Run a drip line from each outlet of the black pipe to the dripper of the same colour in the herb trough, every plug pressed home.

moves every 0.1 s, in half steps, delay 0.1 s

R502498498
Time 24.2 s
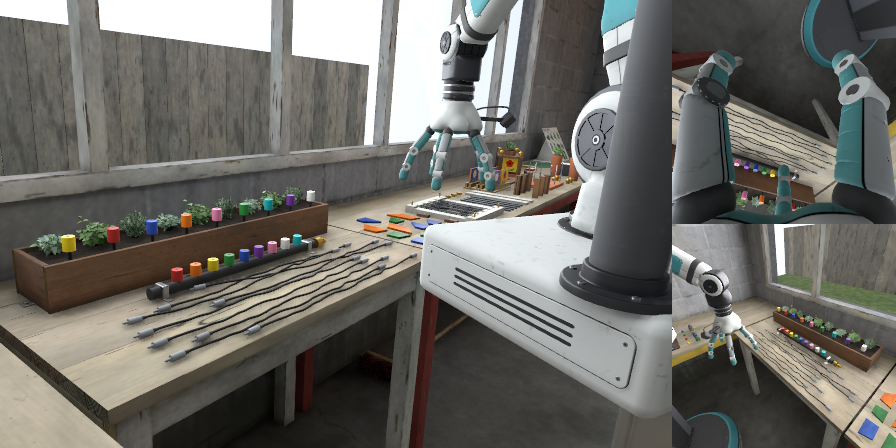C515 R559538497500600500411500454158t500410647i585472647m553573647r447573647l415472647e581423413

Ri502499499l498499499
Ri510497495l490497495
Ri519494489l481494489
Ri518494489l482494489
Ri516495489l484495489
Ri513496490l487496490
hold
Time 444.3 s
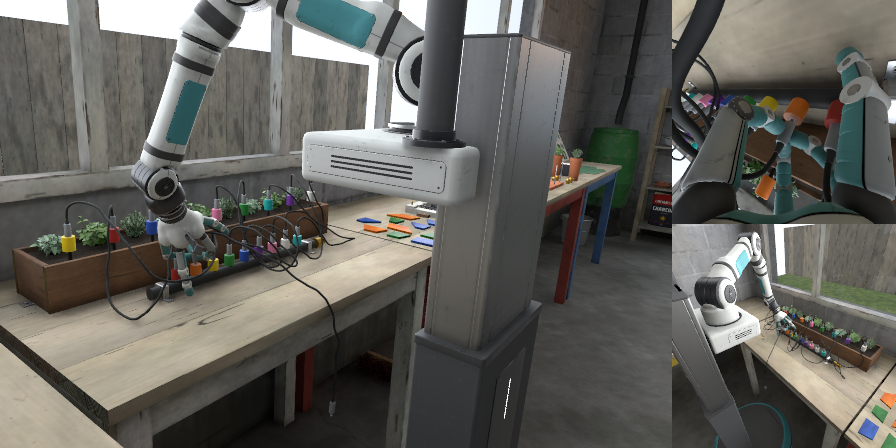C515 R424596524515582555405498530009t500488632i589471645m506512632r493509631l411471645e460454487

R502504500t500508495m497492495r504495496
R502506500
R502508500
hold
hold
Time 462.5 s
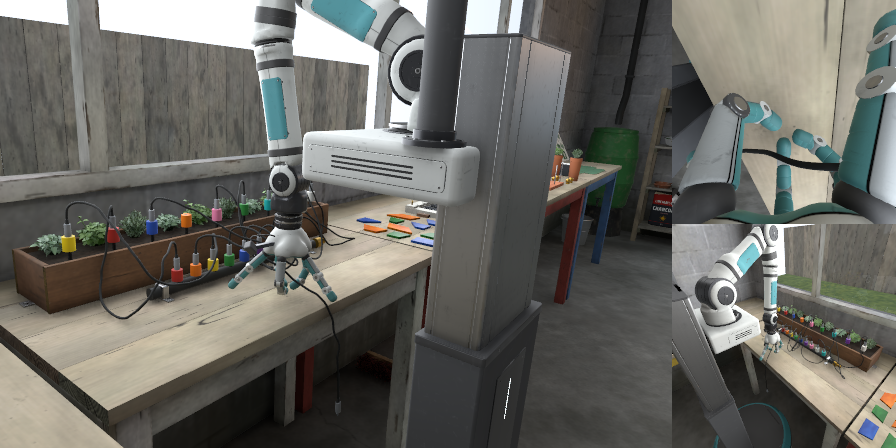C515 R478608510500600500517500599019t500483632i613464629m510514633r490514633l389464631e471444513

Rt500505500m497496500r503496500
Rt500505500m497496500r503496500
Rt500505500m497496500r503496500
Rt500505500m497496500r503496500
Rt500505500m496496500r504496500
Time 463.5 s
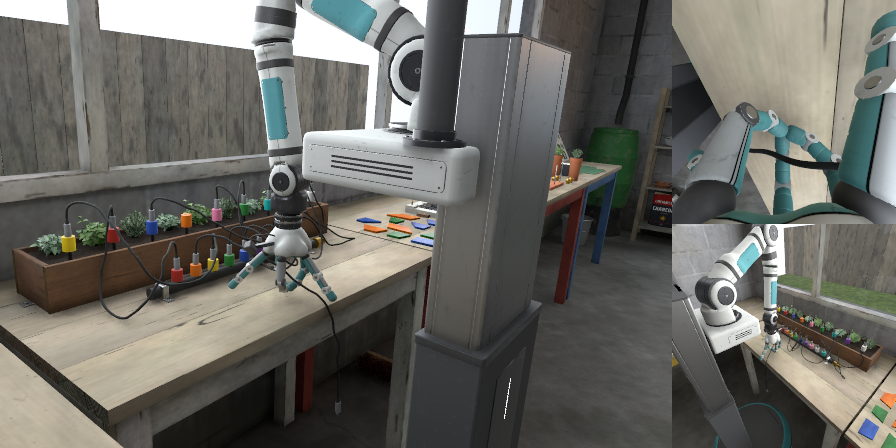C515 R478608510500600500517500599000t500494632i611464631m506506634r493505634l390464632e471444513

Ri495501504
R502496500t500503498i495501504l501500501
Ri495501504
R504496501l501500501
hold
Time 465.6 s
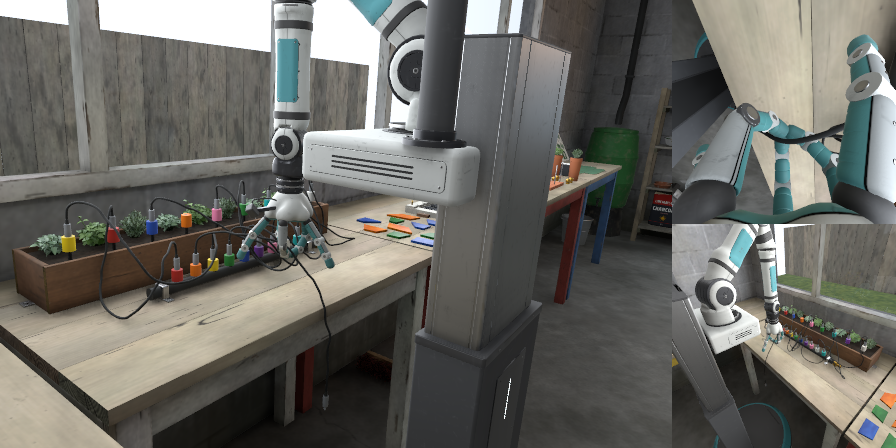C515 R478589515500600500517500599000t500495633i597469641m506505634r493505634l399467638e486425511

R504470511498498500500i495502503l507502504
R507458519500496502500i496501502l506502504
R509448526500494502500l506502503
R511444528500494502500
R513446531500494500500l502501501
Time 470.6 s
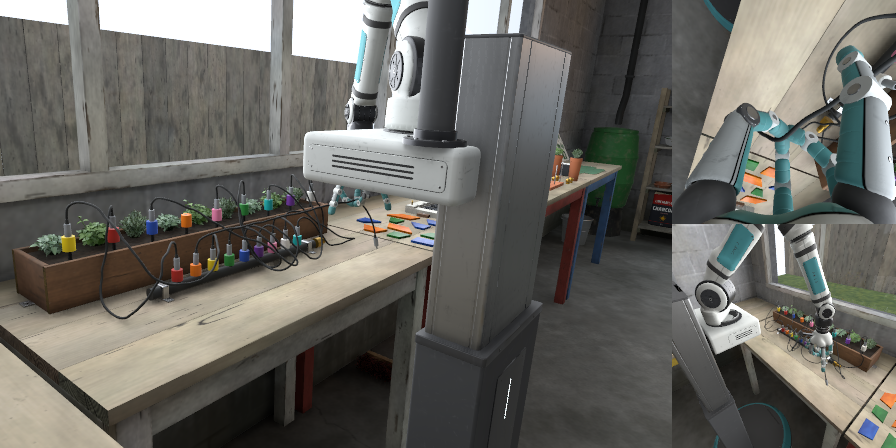C515 R517575584500600500450500586000t500495633i589471645m506505634r494505634l411471645e528422539

R530546528
R528548525
R526550523
R525552519
R521554516
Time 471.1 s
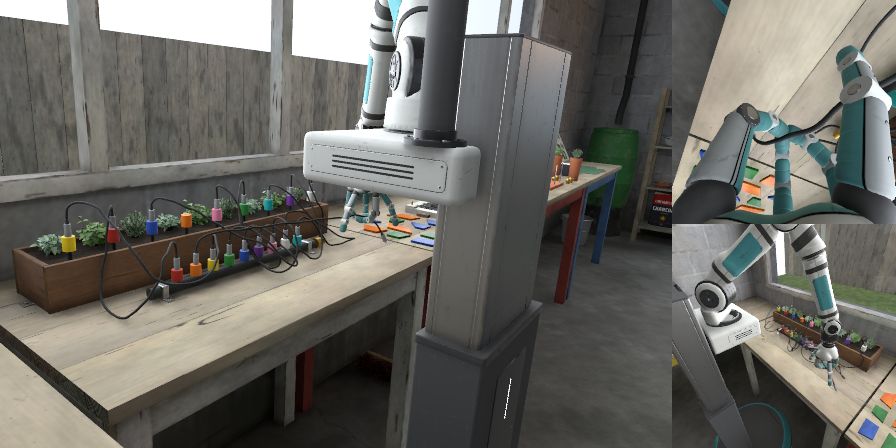C515 R524589592500600500447500585000t500495633i589471645m506505634r494505634l411471645e531433550

R518554513
R516554511
R512548510
R509542506
R506530501
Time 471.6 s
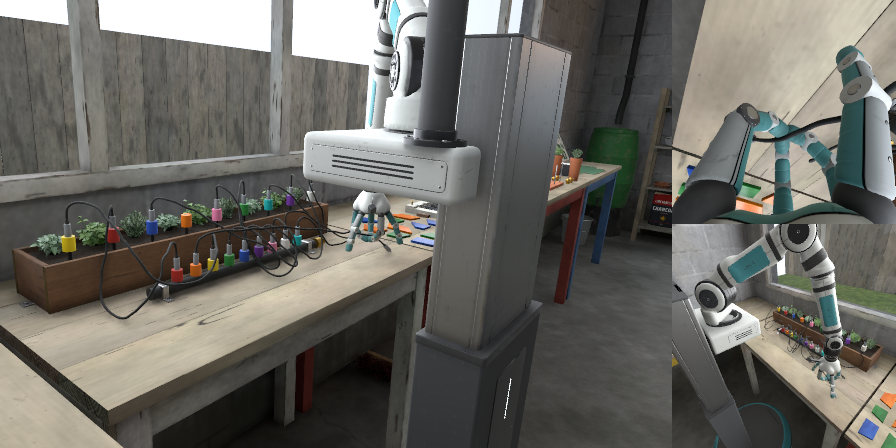C515 R529604596500600500447500585000t500495633i589471645m506505634r494505634l411471645e533446559

R504522501
hold
R502502500
hold
hold
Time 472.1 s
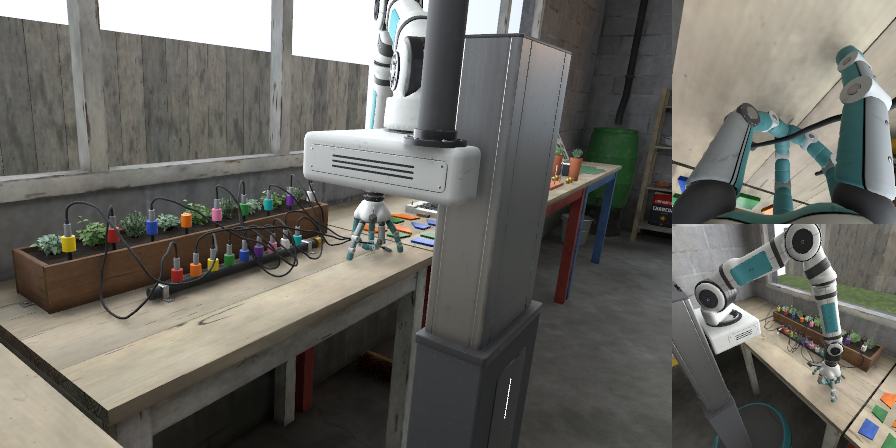C515 R530609597500600500447500585000t500495633i589471645m506505634r494505634l411471645e533451562

hold
hold
R499498496
R499496494
hold
hold
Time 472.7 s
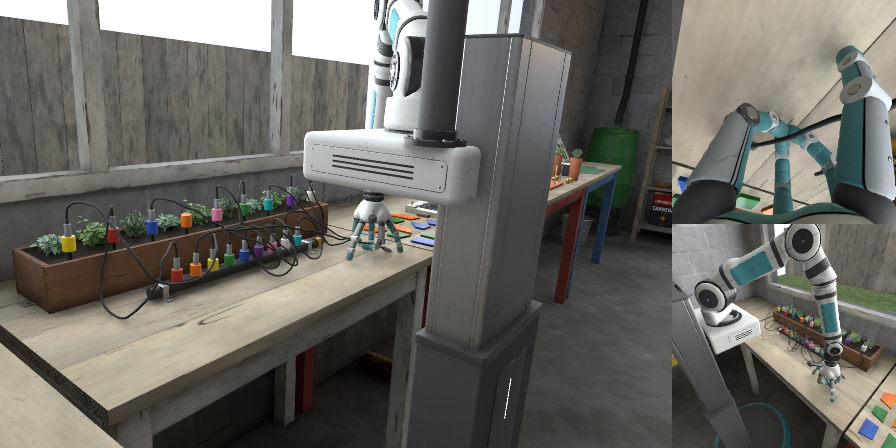C515 R529609597500600500447500585000t500495633i589471645m506505634r494505634l411471645e533451561

hold
hold
Rt500504496i502500499m495497495r505497496l498499499
Rt500494499i511497494m501505497r499505498l488496493
Rt500483500i519494488m507513498r492514500l481494488
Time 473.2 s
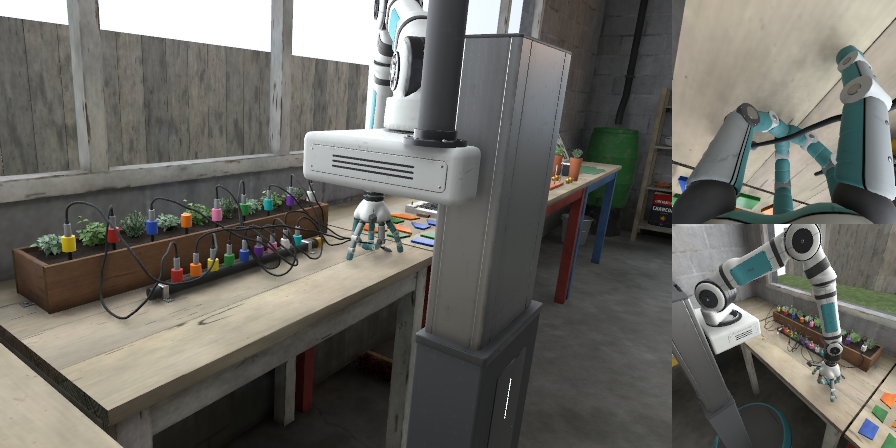C515 R529609597500600500447500585000t500494632i590471645m506505634r494505634l410471645e533451561

Rt500481501i517494488m508515499r491516501l485495490
Rt500485501i512496491m508513501r492513500l488496491
Ri509497493m505507501l491497492
Rl493498494
hold
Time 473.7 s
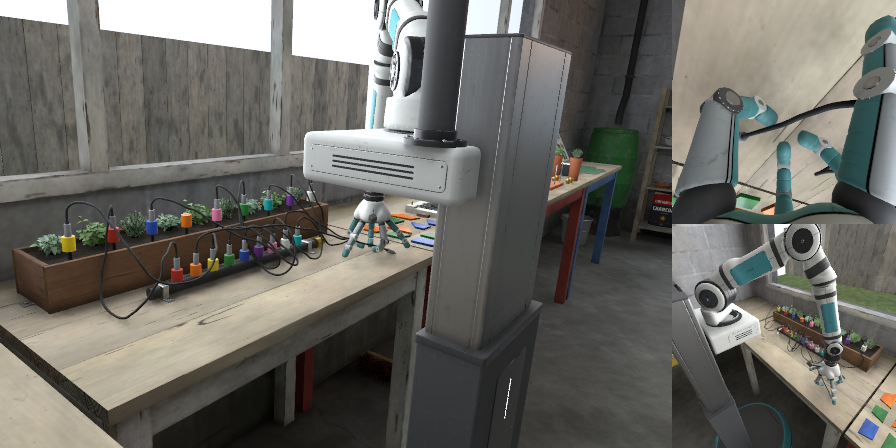C515 R529609597500600500447500585035t500475633i611464631m515520633r485520633l390464631e533451561

hold
hold
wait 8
R507494493t500504500m498497500r502498500
R514488490t500506500m497496500r503496500
R521480496m497496500
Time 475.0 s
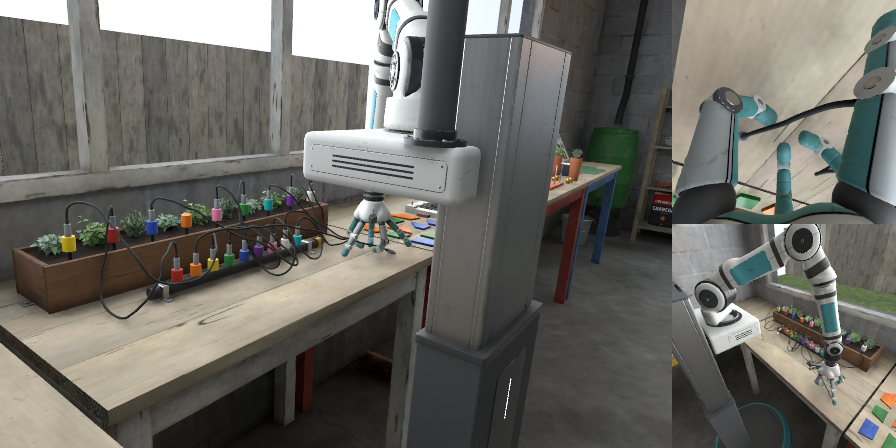C515 R530609596500600500447500585035t500475633i613463629m515521633r485521632l387464629e533450561

R530474503t500504500m497496500r503496500
R540470513500502500500t500500499m499499499r500500499
R549470521500504500500t500503498i498501502m498497498r502498499l502500502
R560480527500506500500t500501500i500500499m499499500r501498500l500499500
R567490533500506500500t500501500i499500500m499499500r501499500l501500501
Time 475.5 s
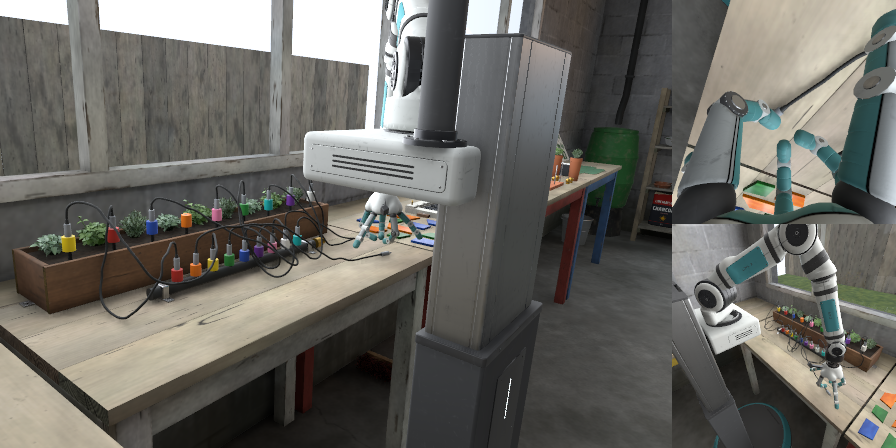C515 R539602599500600500448500585025t500480632i612463629m512516632r488517632l387464629e540446559

R566496530500506500500t500502499i497501503m498498499r502498499l504501503
R556496526500506498500t500499500i502500499m500500501r500501500l499500500
R543498518500506498500t500500501m500500501r500499501
R530498514500506500500m501501501
R515498505500504500500
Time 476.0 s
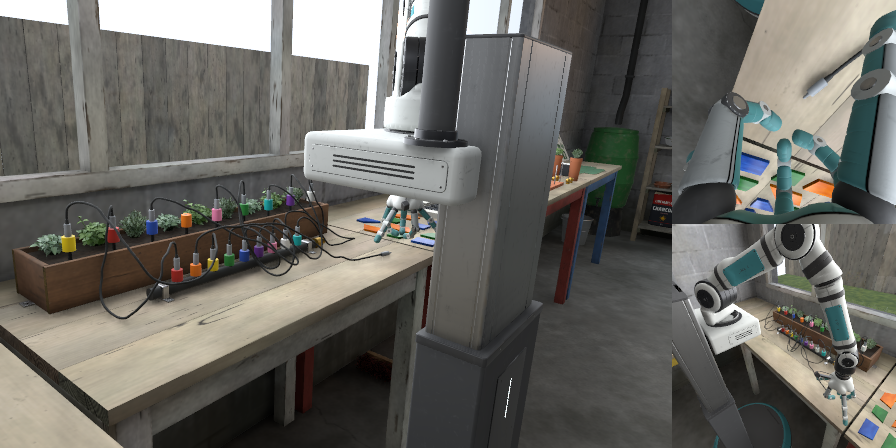C515 R554601606500600500453500588021t500482632i612464630m510515633r489516632l389464630e549448560

hold
hold
hold
R489502492500496500500
R478510486500492500500
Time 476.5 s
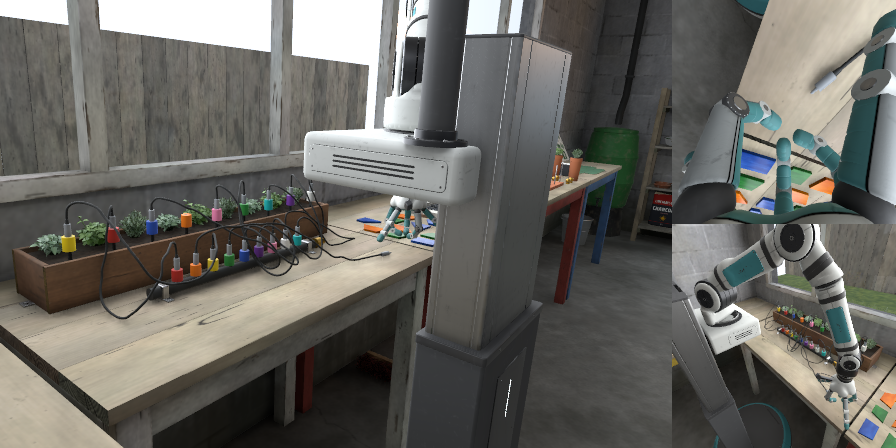C515 R556601607500600500454500589021t500482633i613464629m511515633r489515633l388463629e551448560

R467516480500490500500
R460520476500490500500
R456520474500490500500
R458520474502492500500
R465520479502492500500
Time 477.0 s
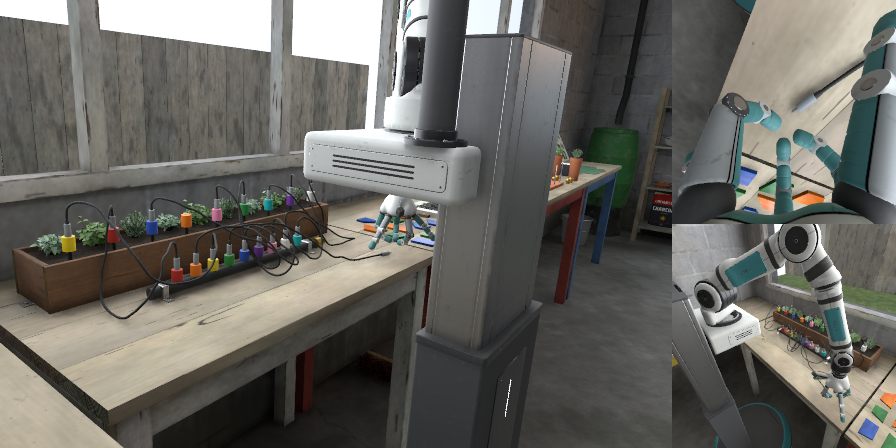C515 R548606603500600499447501585021t500482633i613464629m511515633r489515633l388463629e545450561

R471520480500490500500
R480520488
R489520492500496500500
R497518495
R499514496
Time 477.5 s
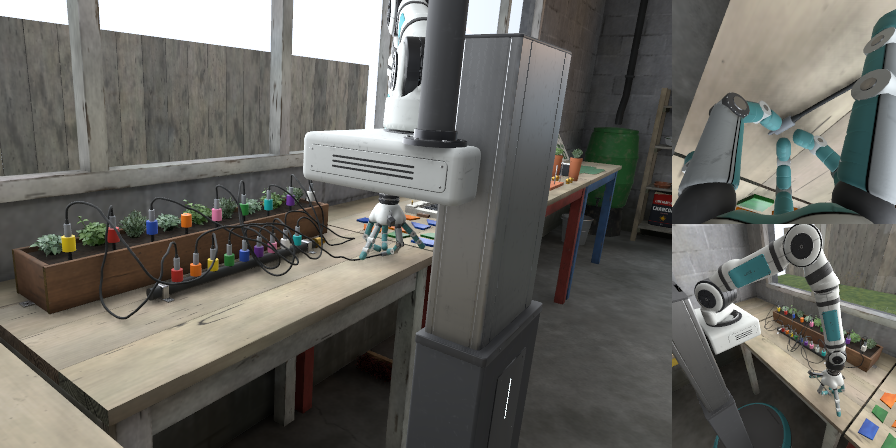C515 R541612599500600500442500581021t500482633i613464629m511515633r489515633l388463629e541454563

R500506498
hold
hold
hold
Rt500504500m498497500r503497500
Rt500505500m497496500r504496500
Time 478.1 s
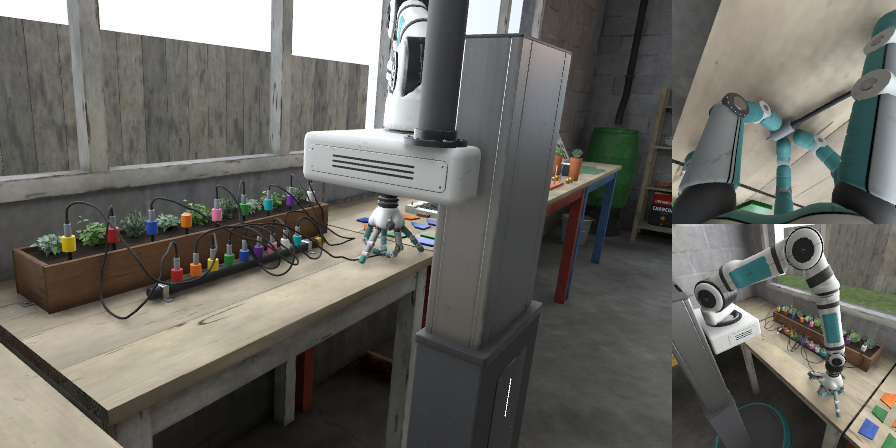C515 R541614599500600500441500581021t500482633i613464629m511515633r489515633l388463629e541455564

R501498496t500505500m497496500
Rt500505500m497495500r503495500
Rt500500499m498497499r500499499
Rt500503497i499500501m498497497r502497497l501501501
R500500498t500507494i496501503m497495495r504495494l505502505
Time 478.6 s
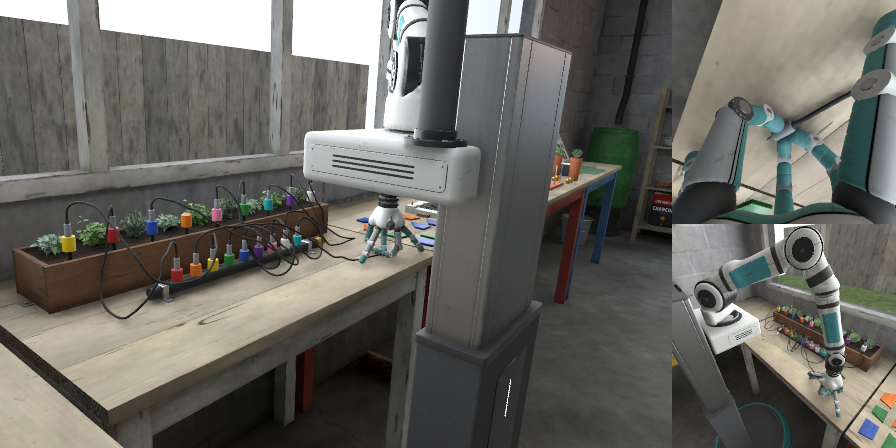C515 R541614599500600500441500581012t500486634i613464629m508511634r492511634l388463629e541455564

Rt500510493i493502506m496494494r505493494l506502505
Rl506502505
Ri494502505l506502505
Ri494502505l506502505
Ri494502505l506502505
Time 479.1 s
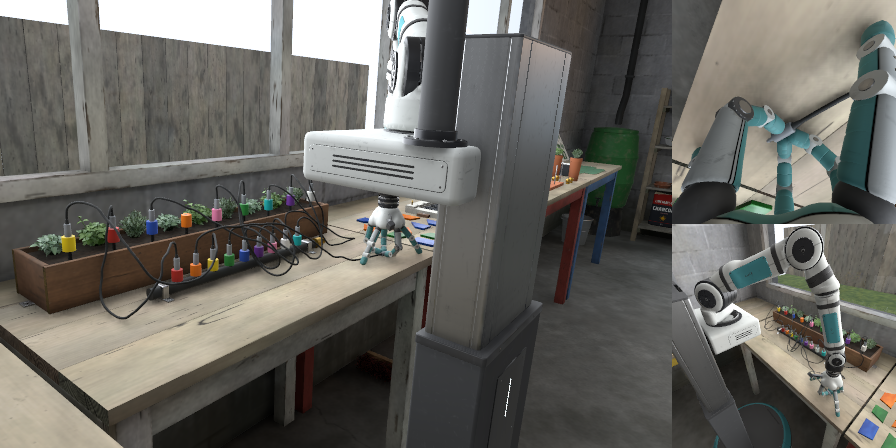C515 R541614599500600500441500581010t500487632i607466635m507511632r493511632l394466635e541455564

R500488498i494502505l506502505
R498472498
R497452495
R494432491
R488414488
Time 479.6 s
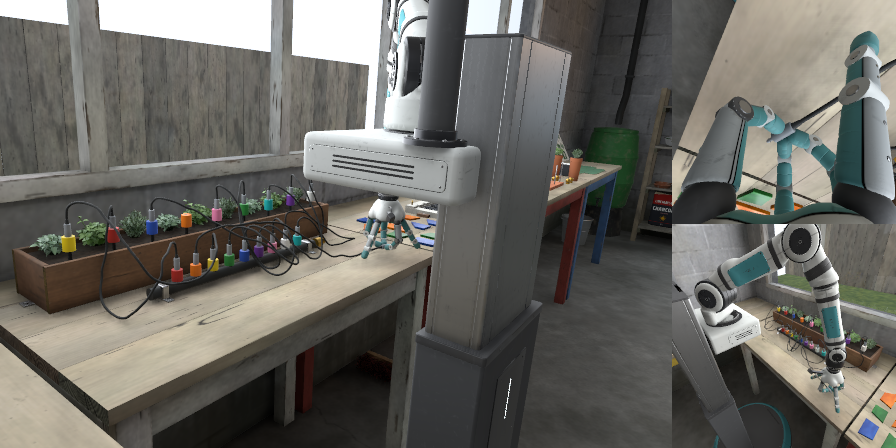C515 R540606599500600500441500581010t500487632i601468640m507511632r493511632l400468640e540450562

R479402482
R468398476
R453404469500502500500
R442412463i499500500m497494495r503493496
R435420458
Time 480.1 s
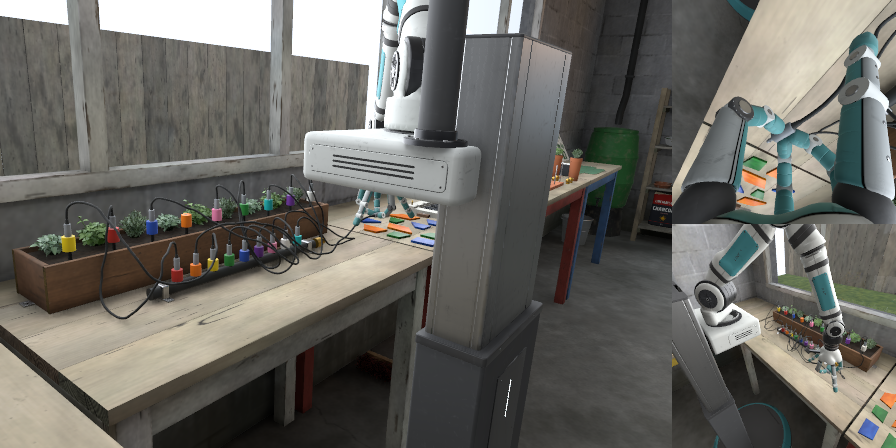C515 R531581593500600501442500582010t500487632i600468640m507511632r493511632l400468640e536430548

R429426455
R427430454i496501502
R423434452498502502500i494502503
R420440451
R416450450i495502503r502493496
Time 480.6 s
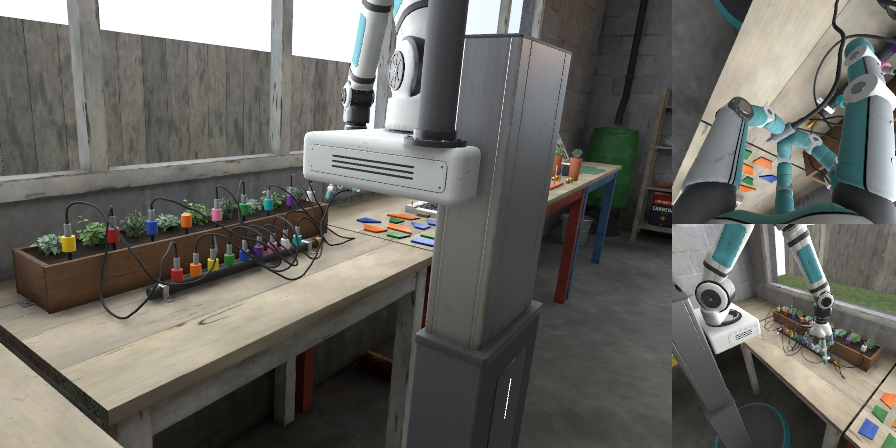C515 R512563581500600500443500582010t500487632i595469642m507511632r493511632l400468640e528415529

R412460449500502500500i495502502
R410470447
R406480446
R404486446
R404488446
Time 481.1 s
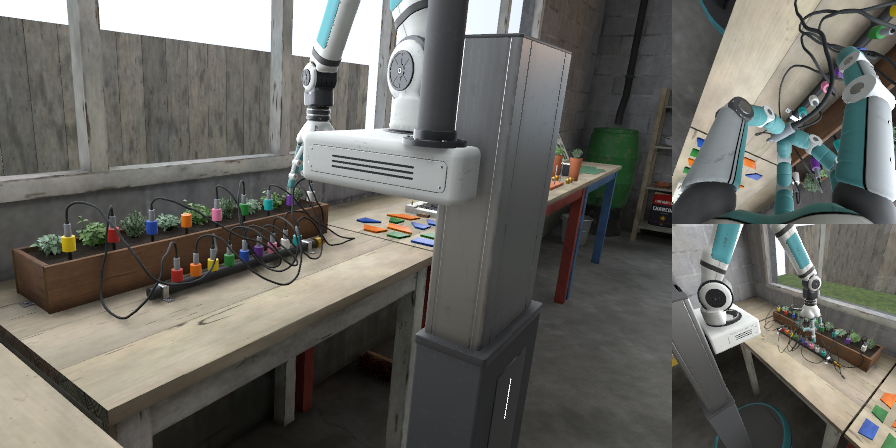C515 R487554567501600501444500583010t500487632i589471645m507511632r493510632l400468640e520410516

R406488448500502502500
R406490448
R403490452
R400492457497502504500
R396496467
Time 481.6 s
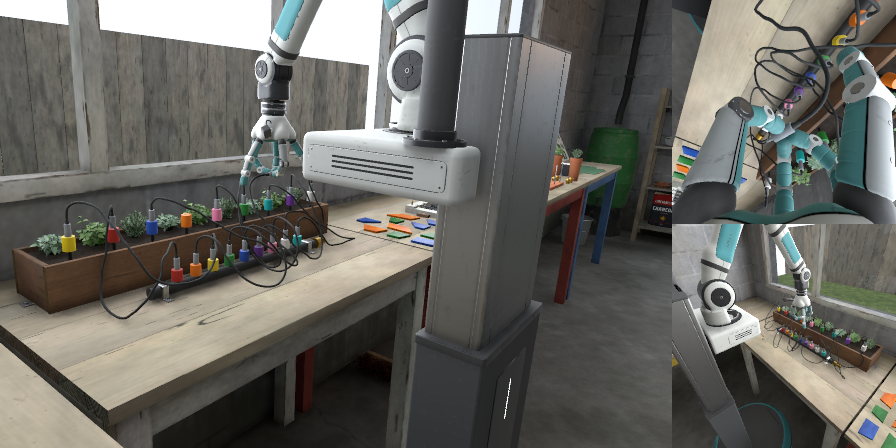C515 R461551553501600501445500583010t500487632i589471645m507511632r493510632l400468640e511411510

R394500481
R394504493
R394506503500502502500
R396514514
R402526523
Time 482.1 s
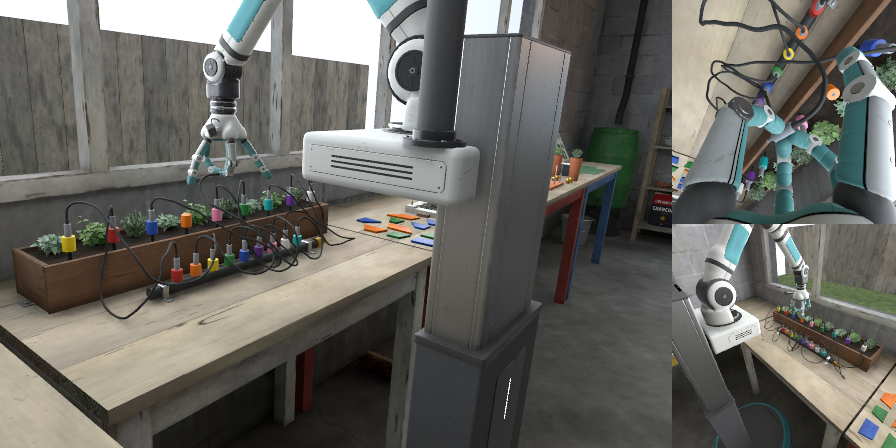C515 R431553550501600500446500584010t500487632i589471645m507511632r493510632l400468640e496418511

R424548525
R456572518
R482580511
R497572506
R504558503
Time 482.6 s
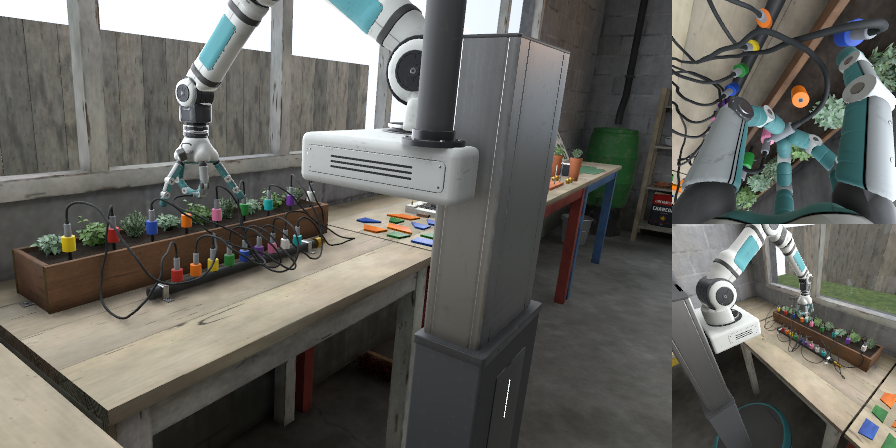C515 R416569554501600500446500584010t500487632i589471645m507511632r493511632l400468640e481434517

R504542501m496494495r505493495
R504526501
hold
hold
hold
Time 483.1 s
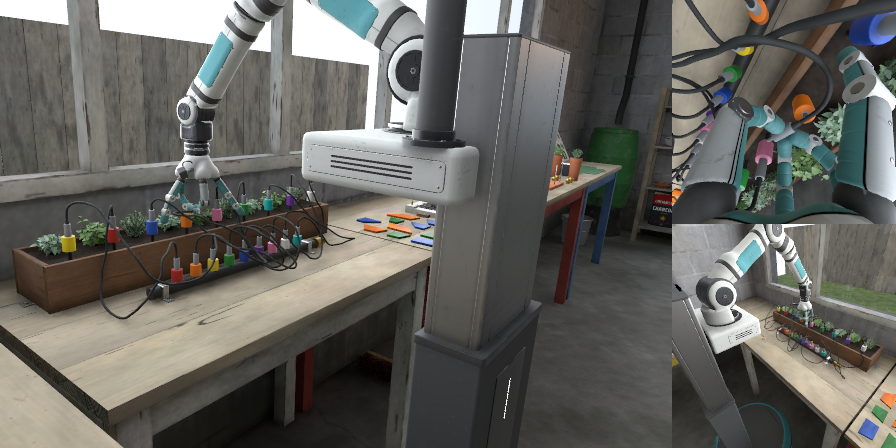C515 R417578555500600500446500584010t500487632i589471645m507511632r493511632l400468640e477440519

hold
hold
R504498503
hold
hold
R504498501
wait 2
R504506499500502500500
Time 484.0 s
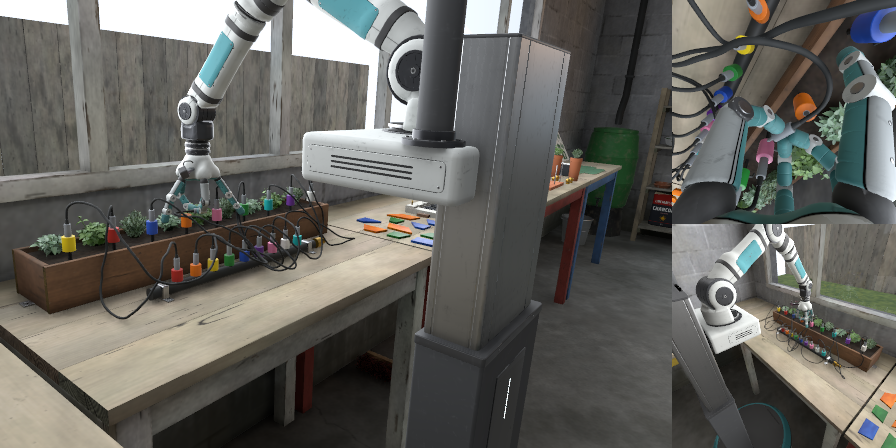C515 R417577555500600500446500584009t500487632i589471645m507511632r493511632l400468640e477440520

R507514497
R505516497m496494496r503494495
R501516496t500508495
R498516498
R498514498t500507495
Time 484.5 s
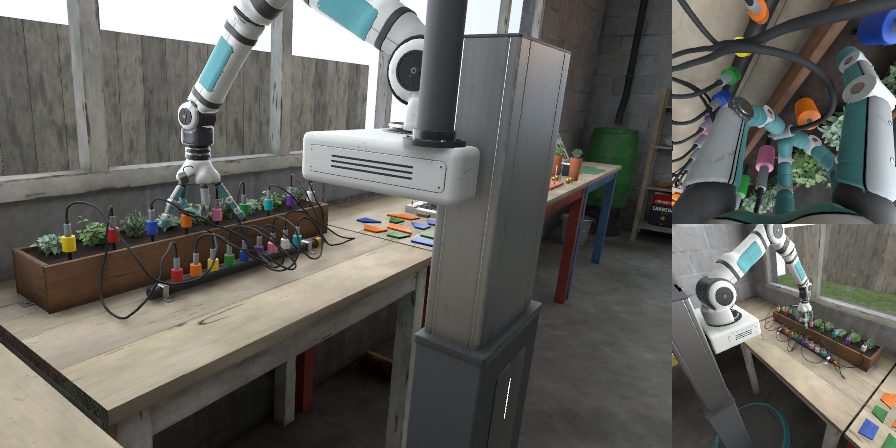C515 R417581554500600500447500585010t500487632i589471645m506511631r494511633l400468640e476442520

R496510497
hold
R500494500
R504480503498500502500
R508468503492500513500
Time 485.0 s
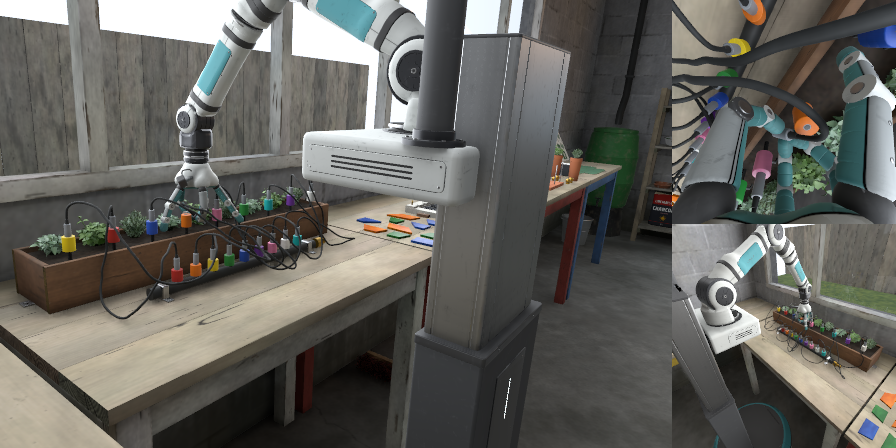C515 R416582554500600500447500585010t500487632i589471645m506511632r493512633l400468640e475443520

R510458502486500524500
R510454500482502529500
R506452499482502531500
R495462495480502531500
R484474489480502533500
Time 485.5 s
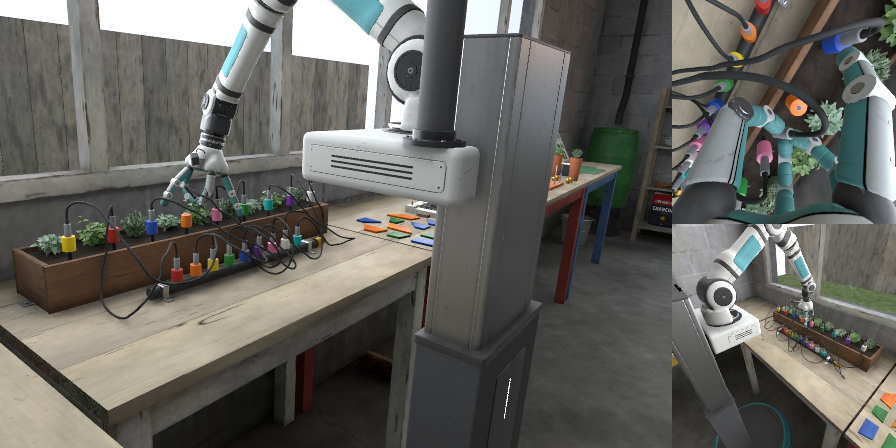C515 R417571553477596487448500585010t500487632i589471645m506511632r493512633l400467640e484434522

R478486486480500533500
R478496488480500533500
R481502491480502533500
R485502493482502531500
R489502494485502528500
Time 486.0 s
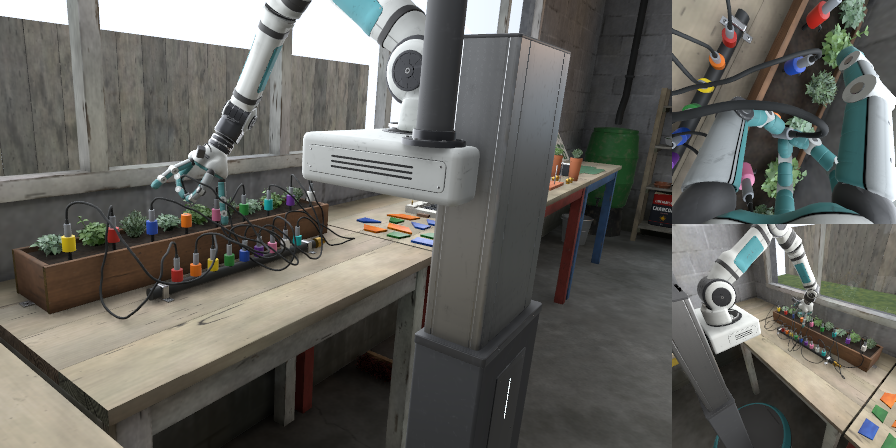C515 R410569550451582471449500586010t500487632i589471645m506511632r493512633l399468639e487435528

R491500494486502524500
R497500495491502515500
hold
R502498498
hold
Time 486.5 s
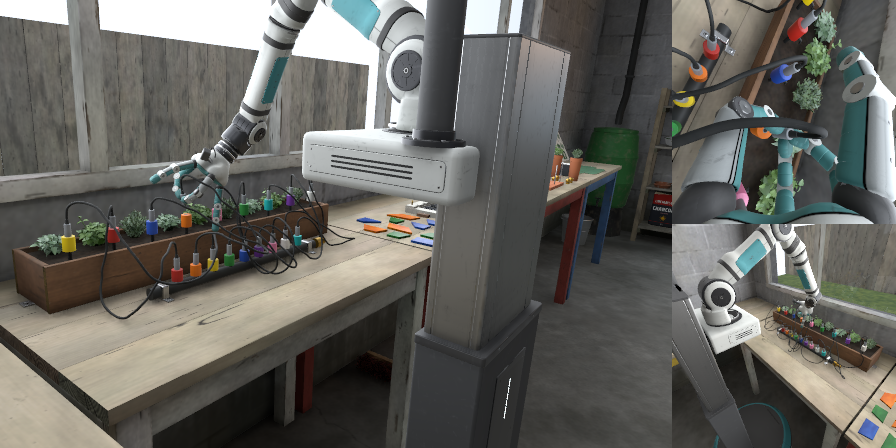C515 R408569549440572465450500587010t500487632i589471645m506511632r493512633l400468640e487439532

hold
hold
hold
hold
hold
R502508498504500499500
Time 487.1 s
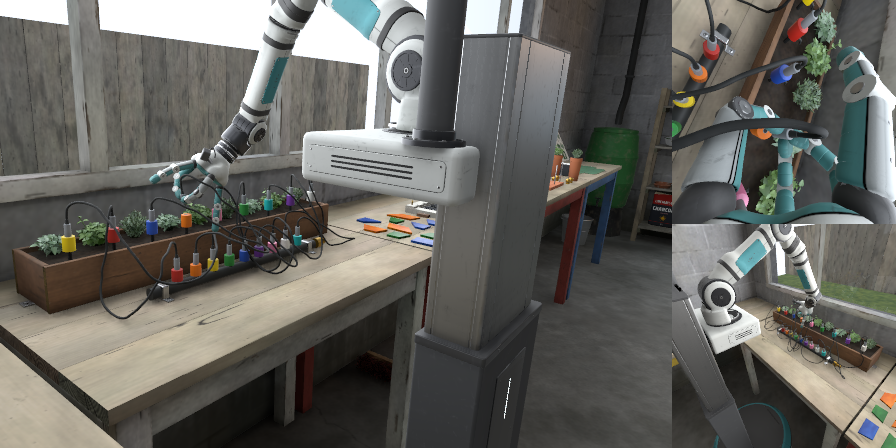C515 R408569549440572465450500587010t500487632i589471645m506511632r493512633l400468640e487439532

R502516498509498497500
R502516498m498494496r503493495
R504512501
R504510501t500507496
R502508500m498495496
